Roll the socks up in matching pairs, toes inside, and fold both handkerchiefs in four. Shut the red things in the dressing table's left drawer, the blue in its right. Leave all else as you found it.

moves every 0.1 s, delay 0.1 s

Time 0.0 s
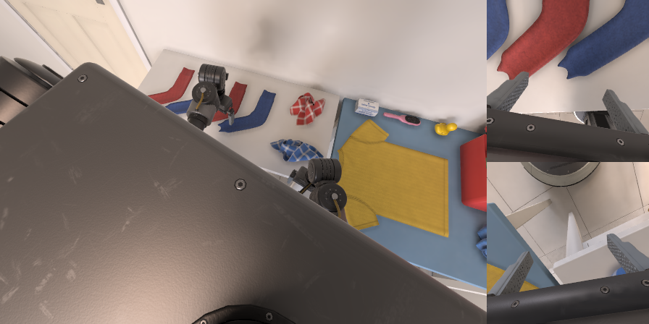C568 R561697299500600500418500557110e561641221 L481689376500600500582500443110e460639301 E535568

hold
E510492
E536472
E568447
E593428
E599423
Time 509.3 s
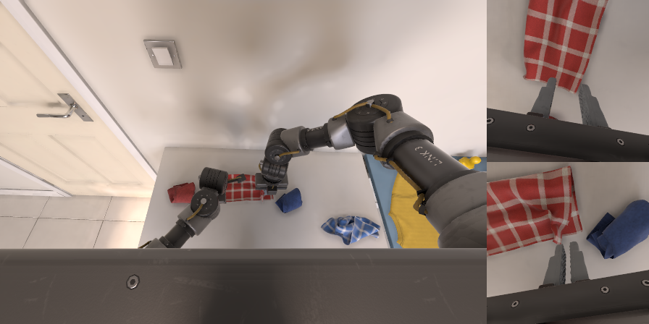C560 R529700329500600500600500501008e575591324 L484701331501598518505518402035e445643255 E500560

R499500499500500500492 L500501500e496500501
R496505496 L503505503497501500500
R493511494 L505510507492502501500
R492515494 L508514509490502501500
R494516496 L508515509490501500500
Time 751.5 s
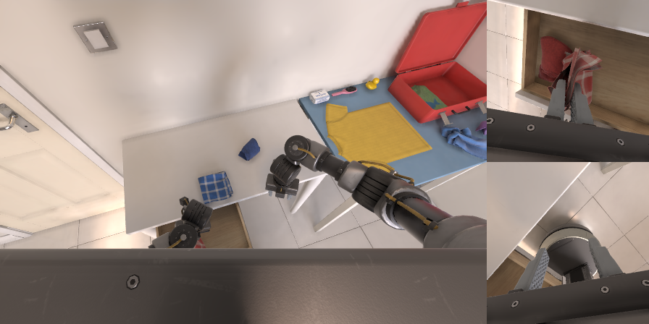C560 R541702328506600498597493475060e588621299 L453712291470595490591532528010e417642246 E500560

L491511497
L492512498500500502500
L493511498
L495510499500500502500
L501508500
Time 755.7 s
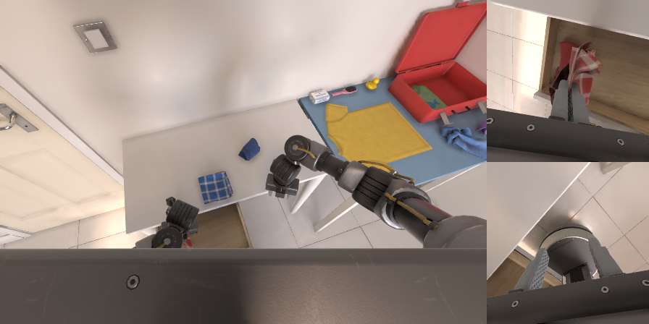C560 R541702328506600498597493475060e588621299 L442704288466594490590535527003e405638246 E500560

L482500494498500506500
L482500494498500505500
L483500495498500505500
L483500495498500505500
L484502495498500505500
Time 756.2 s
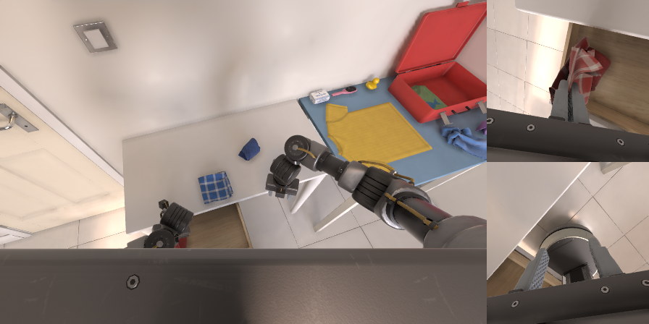C560 R541702328506600498597493475060e588621299 L433704286458590487586544526003e400635247 E500560

L486504495499500505500
L489506496499500504500
L493506498
L497504499499500501500
L499501499
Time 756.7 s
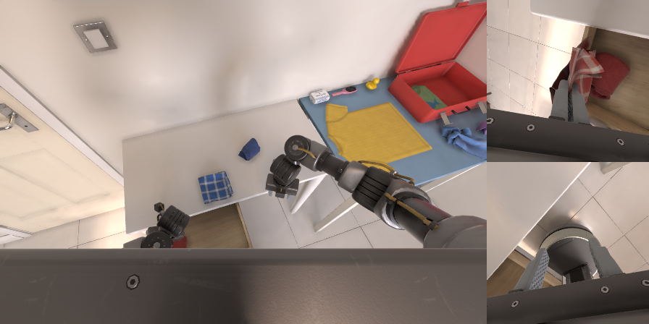C560 R541702328506600498597493475060e588621299 L427707284453587485583550525003e399635246 E500560

hold
hold
L500500500
L501502500
L502505501
L504508501500500501500
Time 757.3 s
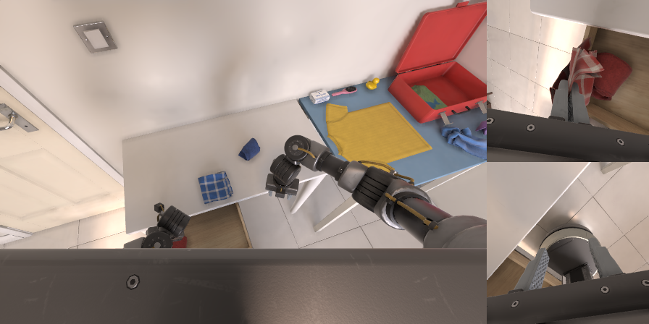C560 R541702328506600498597493475060e588621299 L428708284452587485583550525003e400635246 E500560

L505510502501500502500
L507509503
L508507503500500501500
L510506503
L511506504
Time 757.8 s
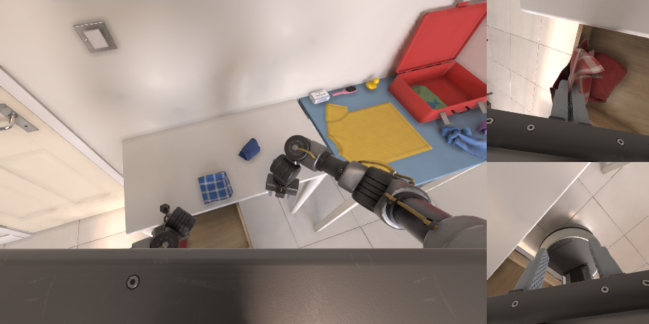C560 R541702328506600498597493475060e588621299 L431712285450585485582552525003e405637249 E500560

L512505504500500501500
L512505504
L511505504
L511505504
L511504504500500499500
